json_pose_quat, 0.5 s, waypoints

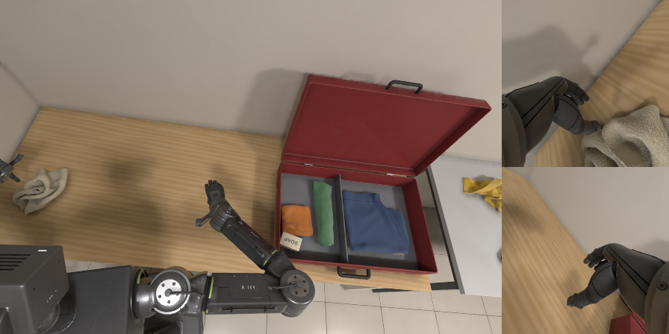R 389 -321 1003, 23 3 -97, 96 15 23, 66, tips 13 0 105, 18 78 105, 3 79 105, -11 80 102, -23 80 90. L 596 482 864, -1 -4 -100, -43 -90 4, 41, tips 13 -13 104, 18 -66 105, 3 -67 105, -11 -68 102, -23 -69 92. Base. Camera 37 -314 1965, 43 -17 -89, -14 -98 12
{"right": {"position": [0.389, -0.321, 1.003], "rotation": [0.076, 0.646, 0.754, 0.087], "gripper": 0.066, "thumb": [0.013, 0.000, 0.105], "index": [0.018, 0.078, 0.105], "middle": [0.003, 0.079, 0.105], "ring": [-0.011, 0.080, 0.102], "little": [-0.023, 0.080, 0.090]}, "left": {"position": [0.596, 0.482, 0.864], "rotation": [0.020, 0.975, -0.221, -0.002], "gripper": 0.041, "thumb": [0.013, -0.013, 0.104], "index": [0.018, -0.066, 0.105], "middle": [0.003, -0.067, 0.105], "ring": [-0.011, -0.068, 0.102], "little": [-0.023, -0.069, 0.092]}, "base": [0.000, 0.000, 0.000]}

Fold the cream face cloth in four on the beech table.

{"right": {"ring": [-0.011, 0.079, 0.102]}, "left": {"position": [0.594, 0.459, 0.821], "rotation": [0.063, 0.986, -0.151, -0.010], "gripper": 0.042, "thumb": [0.013, -0.012, 0.104], "index": [0.018, -0.067, 0.105], "ring": [-0.011, -0.067, 0.102]}}
